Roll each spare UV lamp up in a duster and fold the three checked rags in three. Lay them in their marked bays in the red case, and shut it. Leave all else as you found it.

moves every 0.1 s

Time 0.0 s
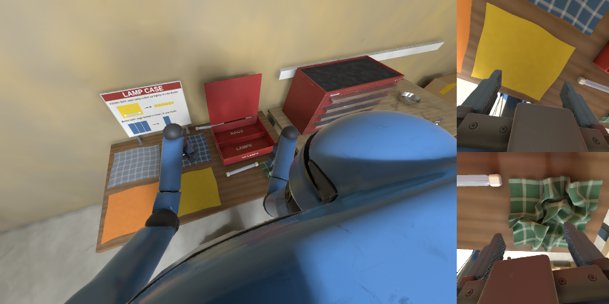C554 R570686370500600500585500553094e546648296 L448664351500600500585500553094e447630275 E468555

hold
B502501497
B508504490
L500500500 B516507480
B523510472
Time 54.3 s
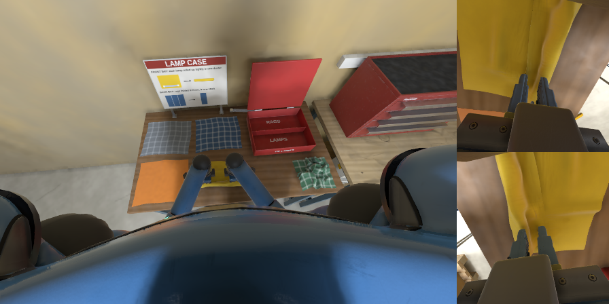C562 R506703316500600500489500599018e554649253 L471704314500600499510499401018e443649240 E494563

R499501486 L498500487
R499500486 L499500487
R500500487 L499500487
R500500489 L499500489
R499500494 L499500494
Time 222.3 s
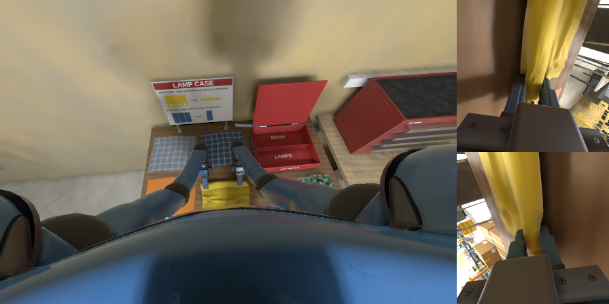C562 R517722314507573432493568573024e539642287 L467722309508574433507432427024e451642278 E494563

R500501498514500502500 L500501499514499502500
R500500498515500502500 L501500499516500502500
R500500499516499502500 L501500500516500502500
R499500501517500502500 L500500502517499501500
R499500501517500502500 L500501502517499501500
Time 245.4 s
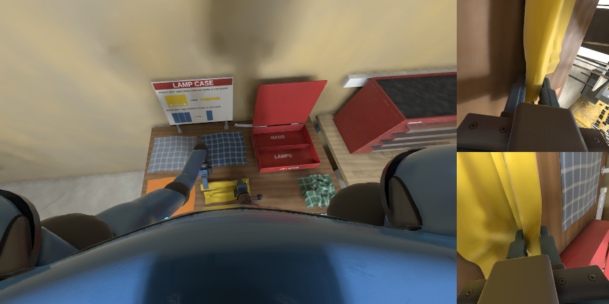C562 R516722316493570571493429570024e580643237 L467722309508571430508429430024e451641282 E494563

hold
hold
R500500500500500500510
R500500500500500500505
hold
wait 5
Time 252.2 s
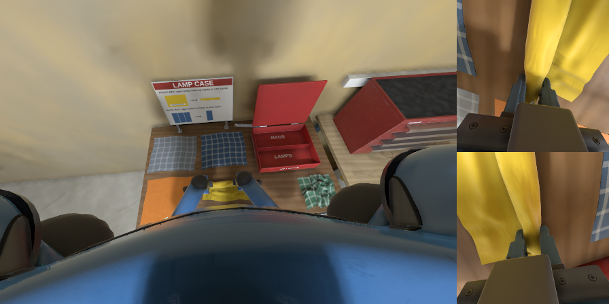C562 R517722316498597523490476597024e562647240 L467722311498597523510523403024e438647227 E494563

R500500501518500502500 L499500501519499502500
R500501501518500502500 L499500501518500502500
R500501500517500502500 L499500501518499501500
R500500500517500502500 L499500501517499501500
R501500501516500501500 L500499501516500502500
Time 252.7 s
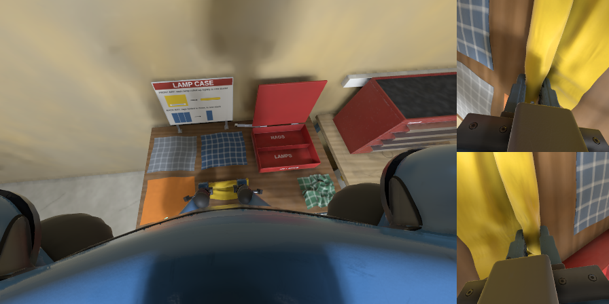C562 R516722316495584554491445583024e574644234 L467722311496584554509554416024e428644218 E494563

R501500501515500501500 L500499501516500502500
R500500500514500501500 L499499501515499501500
R500499500513500501500 L499499501513499501500
R500500500508500501500 L500499501508500501500
hold
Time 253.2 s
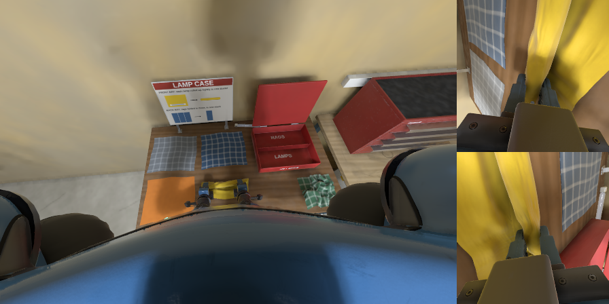C562 R516722316493570571493429570024e580643237 L467722311494571570507571430024e421643219 E494563

L500500501501499500500
hold
hold
L500499500500500500510
L500499500500500500505
hold
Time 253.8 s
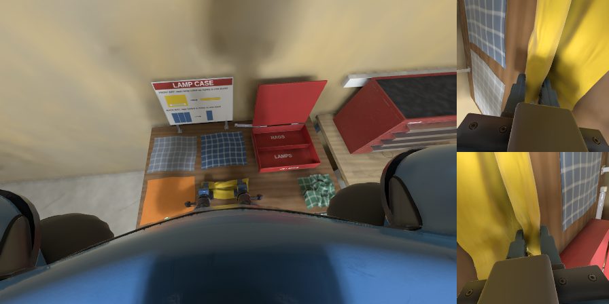C562 R516722316493570571493429570024e580643237 L467722311494571571507571430024e421643220 E494563

hold
R500499500
hold
hold
L500496496500500500513
L500491492499500500524
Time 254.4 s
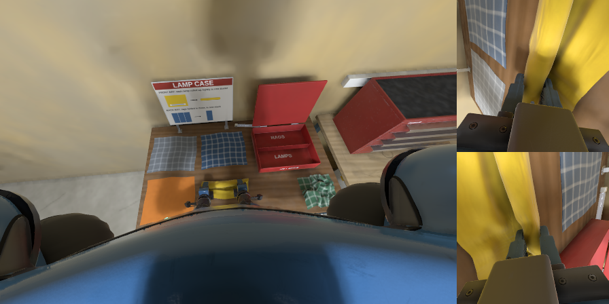C562 R516722316493570571493429570024e580643237 L467721311494570571507571430029e420642220 E494563

L500490492492500499500
L500492494485499498519
L500495497482499498500
L501497500482500498500
L501498502481501498500
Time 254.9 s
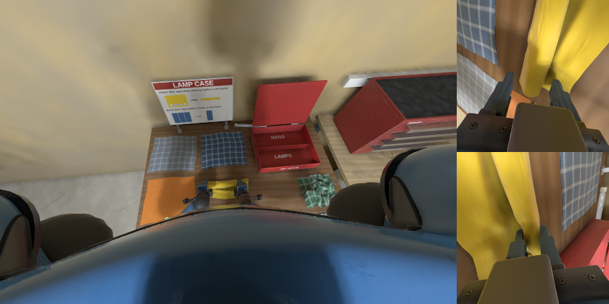C562 R516722316493570571493429570024e580643237 L467718308496586550510551414058e426643217 E494563

L500499503481501498500
L500499503482500498500
L500499502482500499500
L499500502481500499500
L499500502481500498500
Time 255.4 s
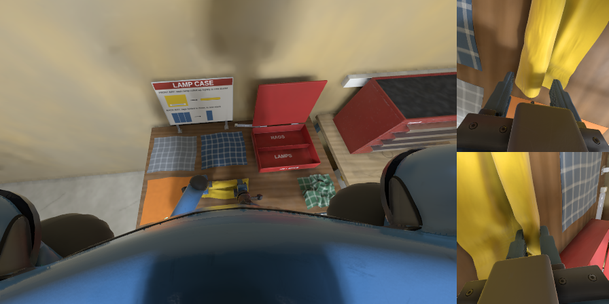C562 R516722316493570571493429570024e580643237 L467717310499599517511517402058e438647226 E494563

L500500502482500498500
L500499502482500498500
L500499502481500498500
L500500502481500499500
L499501503482500499500
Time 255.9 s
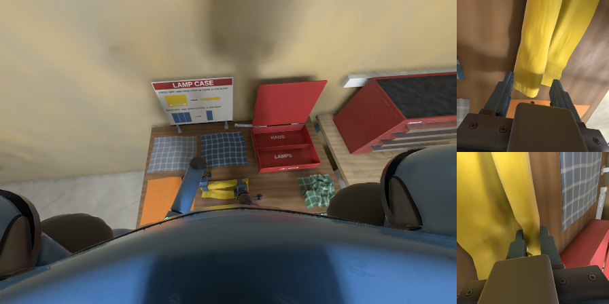C562 R516722316493570571493429570024e580643237 L467717311503598481510481402058e445649245 E494563

L499500503482500498500
L500500502482500498500
L500501501482500499500
L500504500481500499500
L500506498481500498492
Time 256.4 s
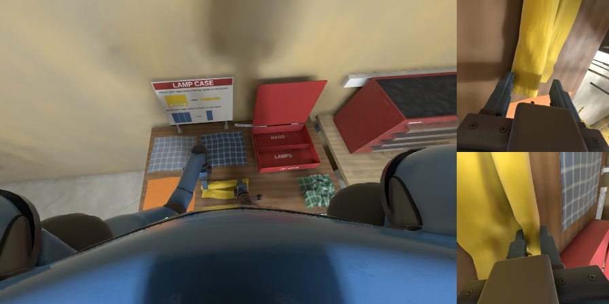C562 R516722316493570571493429570024e580643237 L467718312506585448509448415058e449646266 E494563

L500507496482500498500
L500507495484500498500
L501505495490500499492
L501505494
L500503495500500500494
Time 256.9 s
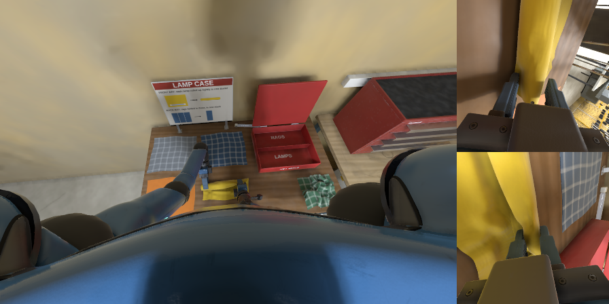C562 R516722316493570571493429570024e580643237 L467722309508571430507429430043e451640281 E494563

hold
hold
hold
L500500501500500500492
hold
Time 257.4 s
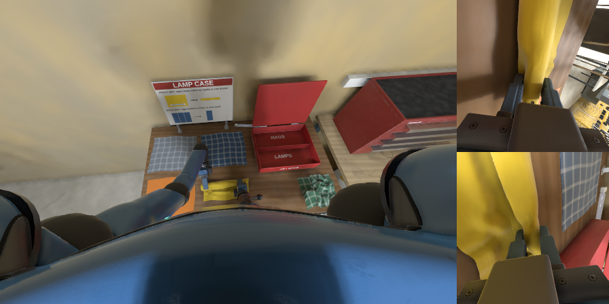C562 R516722316493570571493429570024e580643237 L467722309508571430507430429029e451641281 E494563

L500500500500500500492
hold
L500500499500500500492
hold
hold
hold
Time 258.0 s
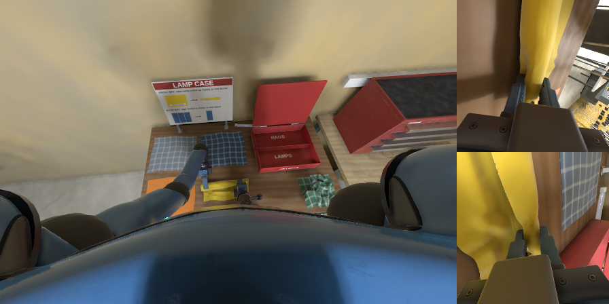C562 R516722316493570571492429570024e580643237 L467722309508571430508429430024e451641281 E494563

R500500500500500500510
R500500500500500500505
hold
hold
hold
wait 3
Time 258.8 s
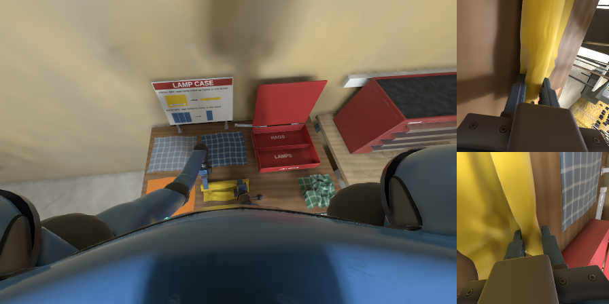C562 R516722316493570571492429570029e580643237 L467722309508571430508430429024e451641281 E494563

R500495495500500501513
R501491491499500500524
R502491492492500499500
R501492495485500498529
R500494498482500498500
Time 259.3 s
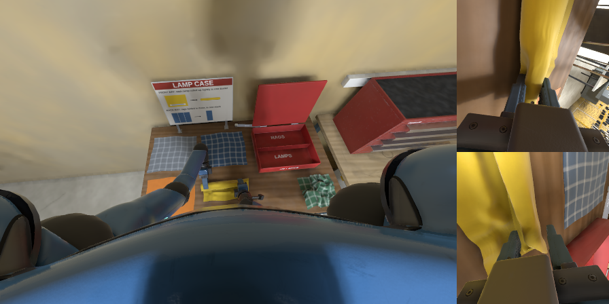C562 R517718313494578562492438578050e581642234 L467722309508571430508430429024e451641281 E494563

R499497500482500498500
R498498502482500498500
R498499502481499499500
R499499502481499499500
R500499502482500498500
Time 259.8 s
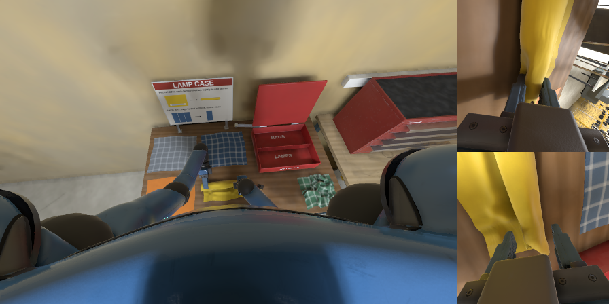C562 R517717314496595531490469595058e568645235 L467722309508571430508430429024e451641281 E494563

R500499502482500497500
R500499502481500498500
R500500502481500498500
R500500503482500498500
R500499503482500498500
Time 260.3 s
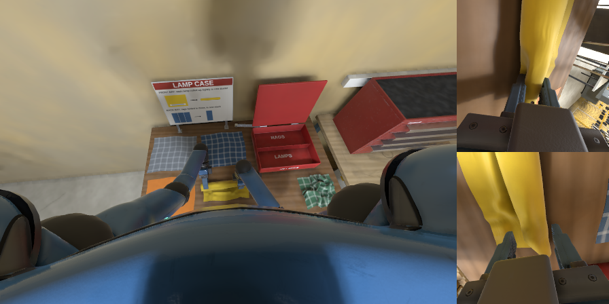C562 R517717315500600496489504599058e556649248 L467722309508571430508430429024e451641281 E494563

R500500502482500497500
R500500502481500497500
R500500502481500498500
R500500502482500498500
R499501502482500498500
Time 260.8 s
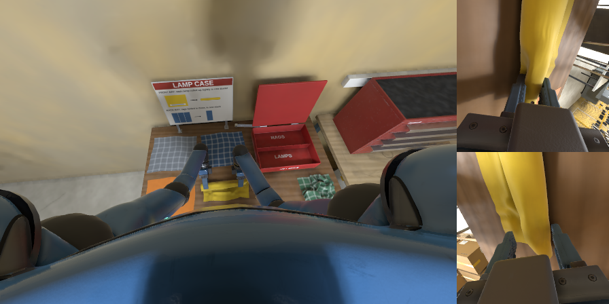C562 R517717316504592461490539592058e546648267 L467722309508571430508430429024e451641281 E494563

R500504500482500498500
R500506498482500498492
R500507496482500498500
R501506495483500498500
R501506494490500499500
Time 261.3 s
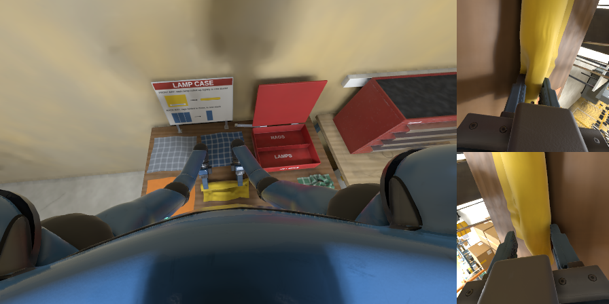C562 R516721315507573432492568572050e539641289 L467722309508571430508430429024e451641281 E494563

R501505494497500500492
R501503496500500500500
R500501498501500500495
hold
hold
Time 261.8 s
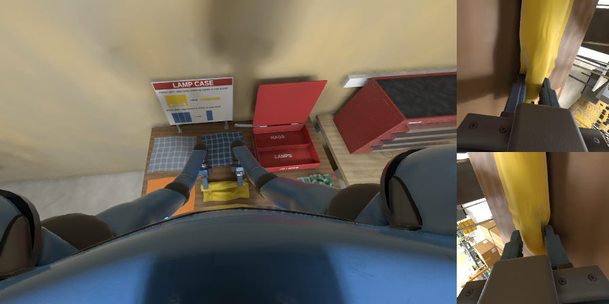C562 R517722314507571430492570571037e538641290 L467722309508571430507430429024e451641282 E494563

R500500500
R500500500500500500492
hold
R500499500500500500492
hold
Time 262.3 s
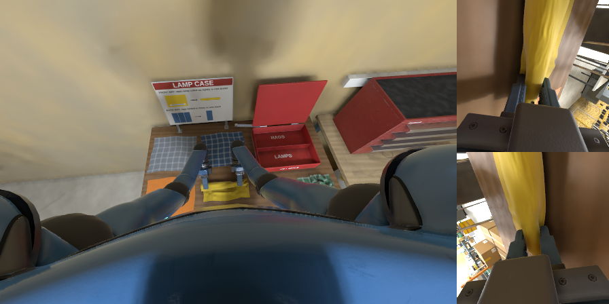C562 R517722314507571430492570571024e538641290 L467722309508571430507429429024e451641281 E494563

R500500499500500500492
hold
hold
hold
R500500500506500501500 L500500501506499501500
R500500500512500501500 L500500501512499502500
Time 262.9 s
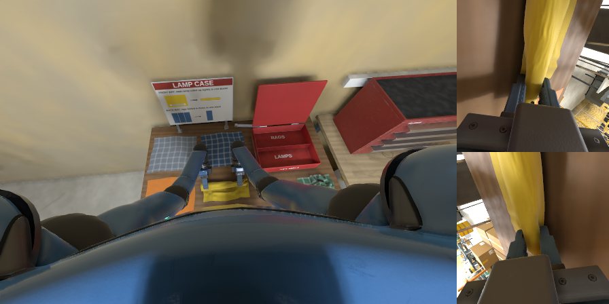C562 R517722313507576435492566575024e539642287 L467722309508575435508434425024e451642278 E494563

R500500499514500501500 L500500499514500502500
R500500499515500502500 L500500499515500502500
R500500500516500502500 L500501500516499502500
R500501501516500502500 L500501501516499502500
R500501501517500502500 L500500501517499502500
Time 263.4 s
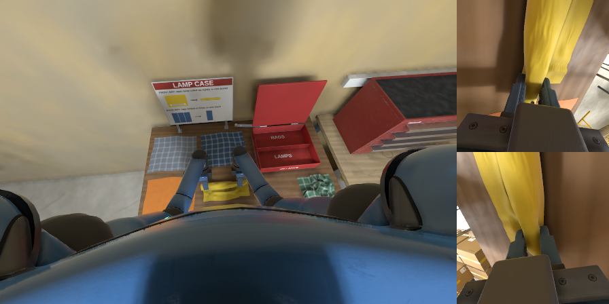C562 R517723314504592460491540591024e546648269 L467722309505592460510460409024e448648259 E494563

R500500501518500502500 L500500502518500502500
R500500500518500502500 L500500501518500501500
R500500500518500502500 L500500501518499501500
R500500500519500502500 L500500501519499502500
R500500501519499502500 L500500501519499502500
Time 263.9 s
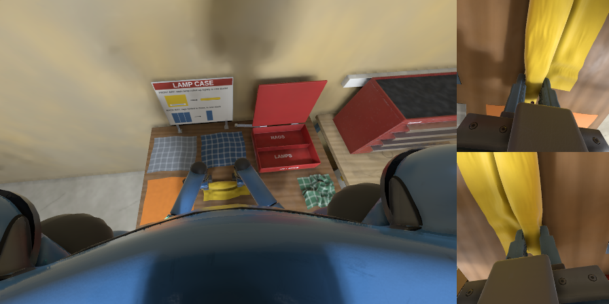C562 R517722315500600495490505599024e554649251 L467722310501600495510495401024e444649240 E494563

R500500501519499502500 L500500502519499502500
R500500501519500502500 L500500502519500502500
R500501501518500502500 L500500501519500502500
R500501501518500502500 L500500501518499501500
R500500501519500501500 L500500502518499501500
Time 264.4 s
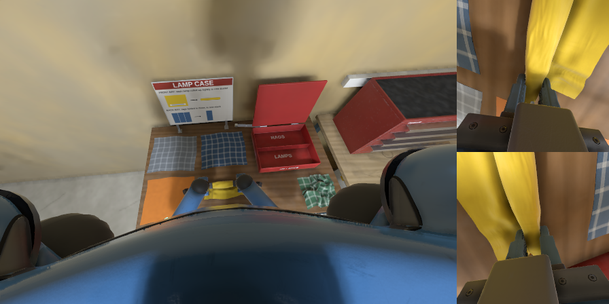C562 R516722316497595530490470595024e565647238 L467722311498595530510530405024e436647224 E494563

R500500501518500501500 L500500502518499502500
R501500501517500502500 L500500501518499502500
R501501500517500502500 L500500501517500501500
R500501500516500502500 L499499501516500501500
R500500501516500501500 L499499501516500501500
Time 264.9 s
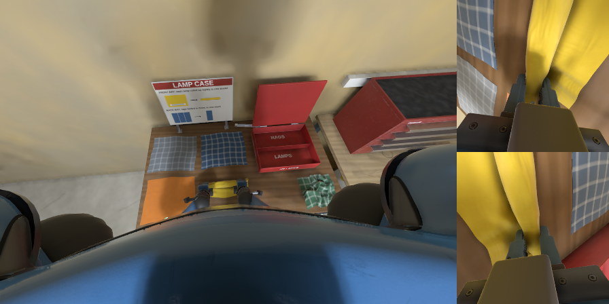C562 R516722316494580559492441580024e576644234 L467722311495581559508559420024e426643218 E494563

R501500501515500501500 L500499501515499501500
R501499500513500501500 L500499501513499501500
R500499500508500501500 L500499500508500500500
hold
hold
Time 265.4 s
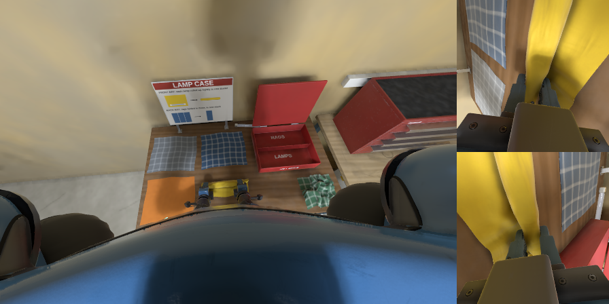C562 R516722316493570571493429570024e580643237 L467722311494570571507571430024e421642219 E494563

R500500500 L500500501500499500510
L500500501500499500505
hold
hold
hold
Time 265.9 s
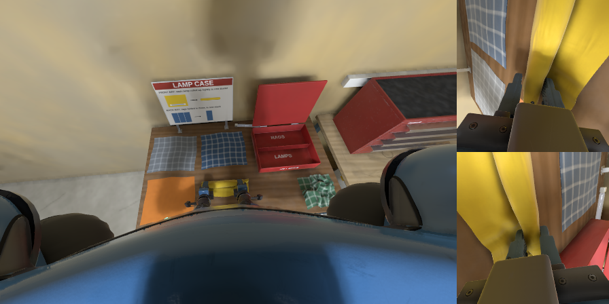C562 R516722316493570571493429570024e580643237 L467722312494570571507571430029e421643220 E494563

hold
hold
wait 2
L500495495500500500515
L500491491498500500528
L500490492492500499500
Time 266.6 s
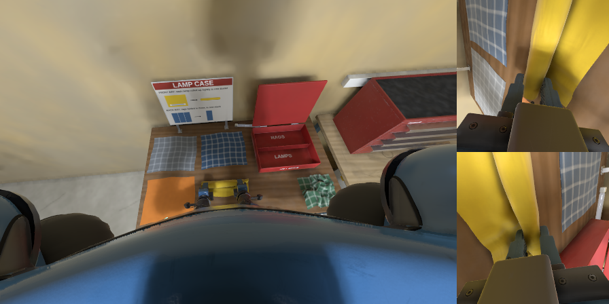C562 R516722316493570571493429570024e580643237 L467720309494572569508569428029e419642219 E494563

L500492494485500499535
L500495497482500498500
L501497501482500498500
L501498503482500498500
L501499503481501498500
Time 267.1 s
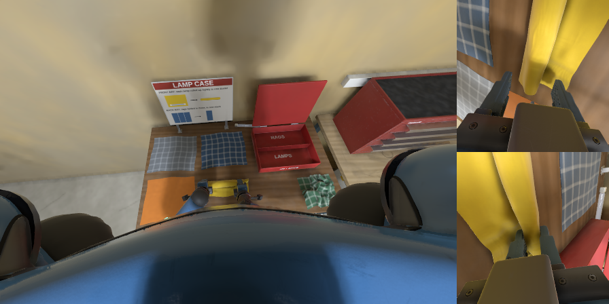C562 R516722316493570571493429570024e580643237 L467717309497591541510541409064e428644217 E494563

L500499502481501498500
L500499502482500498500
L499500502482500498500
L499500502481500499500
L500499502481500499500
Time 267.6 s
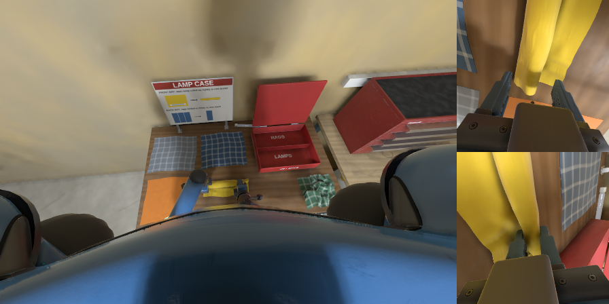C562 R516722316493570571493429570024e580643237 L467717310501600506510506401064e440648230 E494563

L500499502482500498500
L500500502482499498500
L500500502481500499500
L499500503481500499500
L499500503482500498500
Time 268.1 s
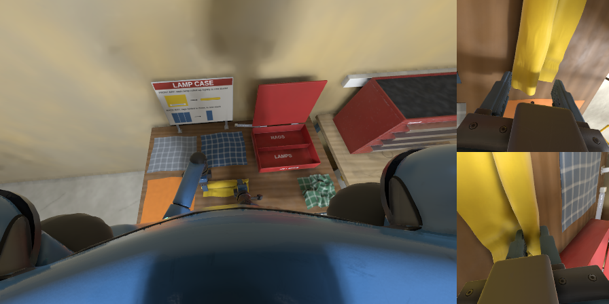C562 R516722316493570571493429570024e580643237 L467717311504596471510471405064e446649249 E494563

L500501502482500498500
L500501502482500499500
L500503500482500498500
L500506498482500498492
L500507496482500498500
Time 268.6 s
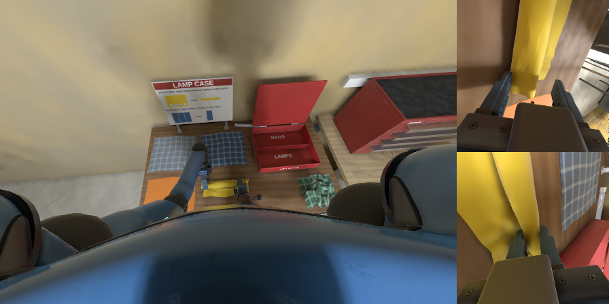C562 R516722316493570571493429570024e580643237 L467719311507580440508439421064e450645271 E494563

L500506495483500499500
L501506494489500499500
L501505494497500500492
L500505494500500500492
L500503495500500500492
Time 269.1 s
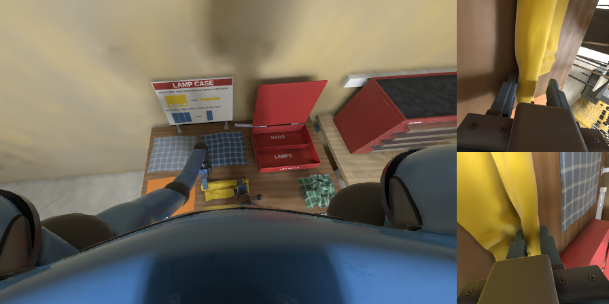C562 R516722316493570571493429570024e580643237 L467722309508571430508430429044e451641281 E494563

L500502497500500500492
L500501499500500500493
hold
hold
hold
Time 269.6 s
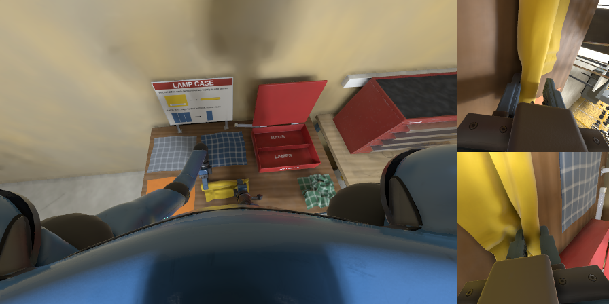C562 R516722316493570571493429570024e580643237 L467722309508571430508430429037e451641281 E494563

L500499500500500500492
hold
L500500500500500500492
L500500500
L500499499500500500492
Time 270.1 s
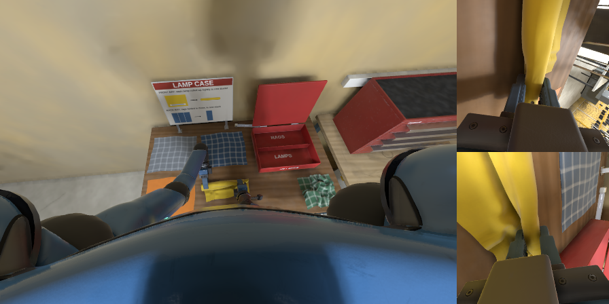C562 R516722316493570571493429570024e580643237 L467722309508571430508430429024e451641281 E494563

hold
hold
L500500500
L500500500
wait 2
R500500500500500500510
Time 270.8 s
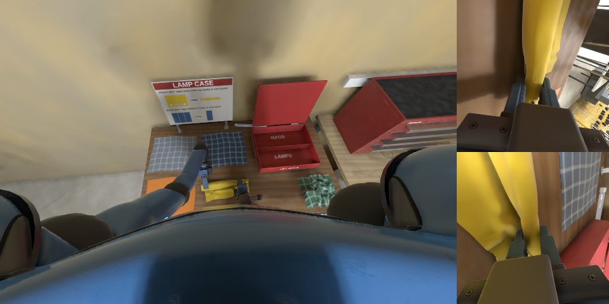C562 R516722316493570571493429570024e580643237 L467722309508571430509430429024e451641281 E494563

R500500500500500500505
hold
hold
hold
hold
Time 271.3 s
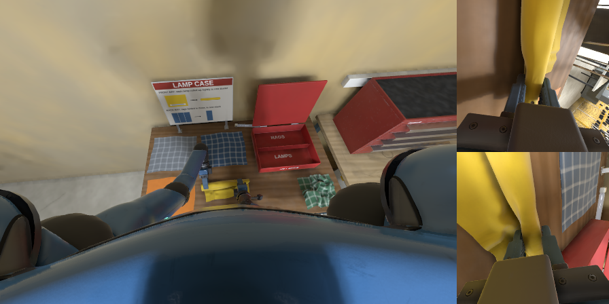C562 R516722316493570571493429570029e580643237 L467722309508571430508430429024e451641281 E494563

hold
hold
R501495495500500500515
R501491492498500499529
R501491492492500499500
R501492494485500499535
